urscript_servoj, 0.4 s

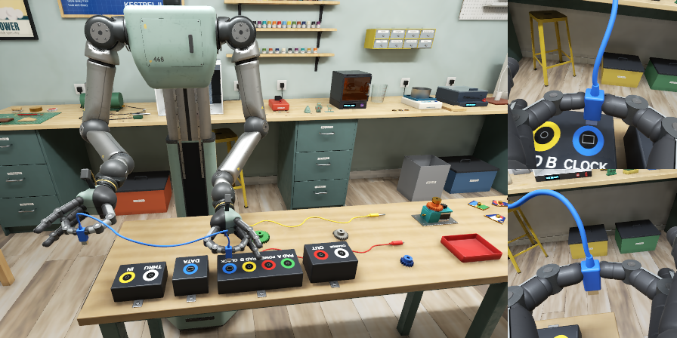R joints 7 18 -37 93 35 -20 106, 686 -181 215, 98 -6 -20, -6 -100 1, 11, tips 0 -17 128, 23 78 145, 0 12 131, -23 77 146. L joints 8 12 -42 73 39 -4 115, 671 158 115, 98 5 -18, 5 -100 2, 11, tips 0 17 128, 23 -77 145, 0 -12 131, -23 -77 145. Torso joints 873. Base. Camera 1263 157 631, -90 10 -43, 11 99 0
servoj([0.1147, 0.3192, -0.6458, 1.6272, 0.6174, -0.3499, 1.8584]) # right
rq_move(232) # right
set_thumb([0.000, -0.017, 0.128]) # right
set_index([0.023, 0.078, 0.145]) # right
set_middle([0.000, 0.012, 0.131]) # right
set_ring([-0.023, 0.077, 0.146]) # right
servoj([0.1327, 0.2160, -0.7283, 1.2713, 0.6741, -0.0732, 2.0010]) # left
rq_move(233) # left
set_thumb([0.000, 0.017, 0.128]) # left
set_index([0.023, -0.077, 0.145]) # left
set_middle([0.000, -0.012, 0.131]) # left
set_ring([-0.023, -0.077, 0.145]) # left
set_torso([0.873])
set_base([0.000, 0.000, 0.0000])

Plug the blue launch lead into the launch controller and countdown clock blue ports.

rq_move(255) # right
set_thumb([0.000, -0.008, 0.123]) # right
set_index([0.023, 0.077, 0.145]) # right
set_middle([0.000, -0.003, 0.122]) # right
servoj([0.1324, 0.2097, -0.7271, 1.2608, 0.6783, -0.0675, 2.0018]) # left
rq_move(255) # left
set_thumb([0.000, 0.007, 0.122]) # left
set_middle([0.000, 0.003, 0.123]) # left
set_ring([-0.023, -0.078, 0.145]) # left
set_base([0.000, 0.000, -0.0001])
